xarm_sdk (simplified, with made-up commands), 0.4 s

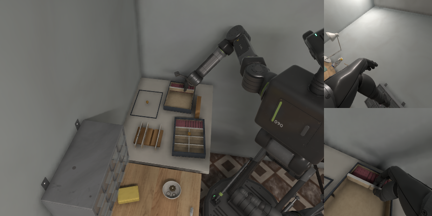R -25 -669 43, 12 -21 -97, -78 -62 4, 3, tips 15 37 124, 24 55 126, 6 55 125, -10 43 56, -22 41 51. L 510 96 480, 37 -92 15, -84 -40 -36, 96, tips 15 12 123, 21 -106 124, 4 -106 125, -13 -107 122, -28 -104 102. Camera 807 170 1075, -42 -55 -72, -79 61 0
right.set_servo_cartesian([-25.3, -669.1, 43.4, 177.8, -13.9, -51.0])
right.set_gripper_position(30)
right.move_thumb(14.8, 36.7, 124.4)
right.move_index(23.8, 54.8, 125.8)
right.move_middle(5.7, 55.3, 125.0)
right.move_ring(-9.8, 43.2, 55.8)
right.move_little(-21.9, 41.4, 50.5)
left.set_servo_cartesian([509.7, 95.8, 479.9, -66.8, -66.9, -179.6])
left.set_gripper_position(850)
left.move_thumb(15.0, 12.0, 123.1)
left.move_index(21.1, -105.6, 124.2)
left.move_middle(4.0, -106.2, 125.3)
left.move_ring(-12.6, -106.9, 121.5)
left.move_little(-28.1, -104.4, 102.2)

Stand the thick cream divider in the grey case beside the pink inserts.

right.set_servo_cartesian([-25.5, -669.0, 42.5, 177.9, -13.8, -51.0])
right.set_gripper_position(36)
right.move_thumb(14.8, 35.4, 124.4)
right.move_index(23.8, 55.7, 125.8)
right.move_middle(5.8, 56.3, 125.0)
right.move_ring(-9.9, 43.4, 55.7)
right.move_little(-21.1, 40.6, 51.2)
left.set_servo_cartesian([509.6, 95.6, 479.9, -66.8, -67.0, -179.6])
